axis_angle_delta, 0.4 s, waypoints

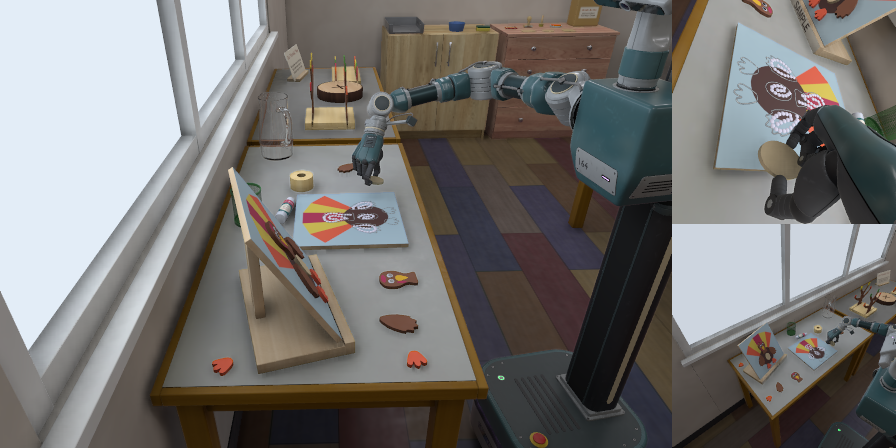R 478 -415 48, -1 0 -100, 55 83 -1, 20, tips 16 22 107, 17 71 108, 6 44 67, -10 41 59, -21 41 54. Base. Camera 807 847 685, -15 -85 -51, -98 18 -1

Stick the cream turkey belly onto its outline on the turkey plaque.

position: 3.8 10.8 -0.5; rotation: 0.01 0.00 1.00 19.4; gripper: 1.7; thumb: 0.0 0.3 -0.1; index: 0.0 -0.2 -0.1; middle: 0.0 0.0 0.0; ring: 0.0 0.0 0.0; little: 0.0 0.0 0.0
base: 0.0 0.0 0.0
